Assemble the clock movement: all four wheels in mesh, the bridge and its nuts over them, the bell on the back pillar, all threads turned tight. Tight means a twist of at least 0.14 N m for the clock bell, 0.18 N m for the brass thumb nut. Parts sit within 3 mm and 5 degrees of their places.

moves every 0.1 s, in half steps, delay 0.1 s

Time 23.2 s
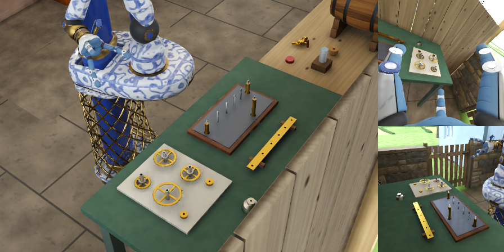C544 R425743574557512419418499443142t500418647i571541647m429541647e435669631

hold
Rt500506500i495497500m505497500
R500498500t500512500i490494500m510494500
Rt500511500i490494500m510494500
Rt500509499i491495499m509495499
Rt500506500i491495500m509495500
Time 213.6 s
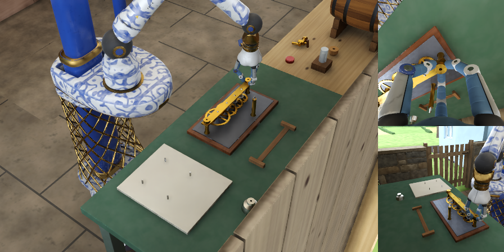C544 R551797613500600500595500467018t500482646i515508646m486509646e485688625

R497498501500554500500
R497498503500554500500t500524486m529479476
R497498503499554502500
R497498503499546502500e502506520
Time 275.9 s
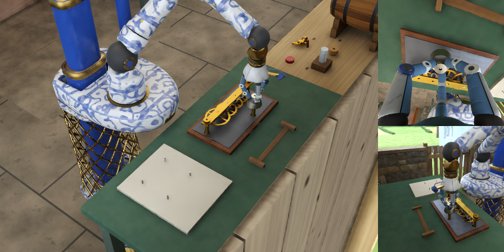C544 R553789581500600500420500439023t500479646i518508647m485511646e491695623

R500484500500492500500t500498499i501501499m499500499
R500478500500482500500t500495500i504503500m495502500
R500470500500474500500t500489501i510507500m489506501
R498464499499468502500t500484501i514509500m484508501
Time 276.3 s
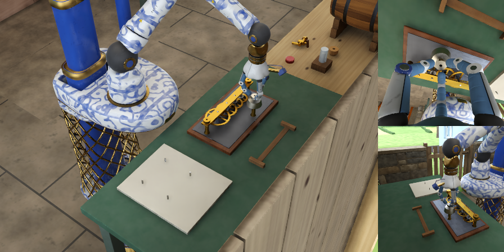C544 R553784581501600500429500430034t500473646i522511646m480513646e489692622

R500460500499466502500t500489501
R500460500500466500500i507505500
R500460500500466500500
R500460500500466500500
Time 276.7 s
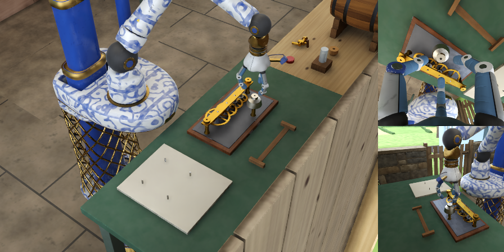C544 R553776581500600500446500416058t500463647i532518646m468519646e487689620

R500464500502470501500m499500500e488488493
R500472500502476501500
R500480500500484500500
R501488498500490500500
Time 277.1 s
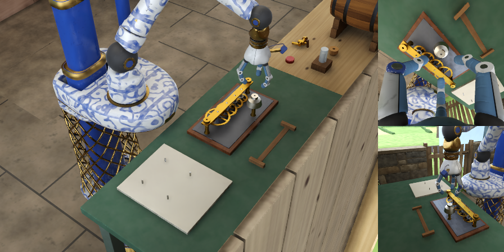C544 R553769581500600500466500406059t500463647i533519646m467519646e484685617

R500494500
R500498500500498500500
hold
hold
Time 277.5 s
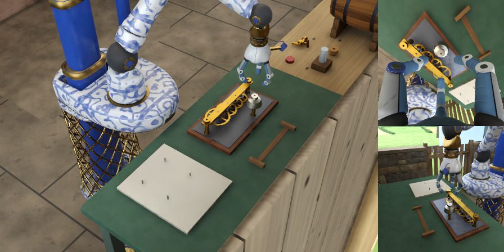C544 R553768581500600500468500405059t500463647i533519646m467519646e483685617

hold
hold
hold
hold
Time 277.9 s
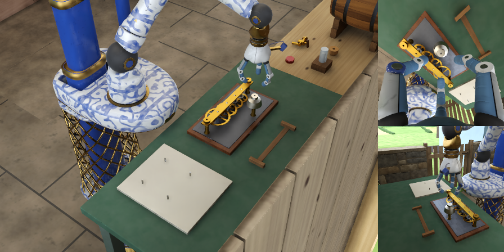C544 R553768581500600500468500405059t500463647i533519646m467519646e483685617

hold
hold
hold
hold
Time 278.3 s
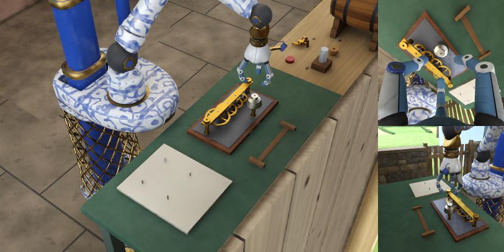C544 R553768581500600500468500405059t500463647i533519646m467519646e483685617

done
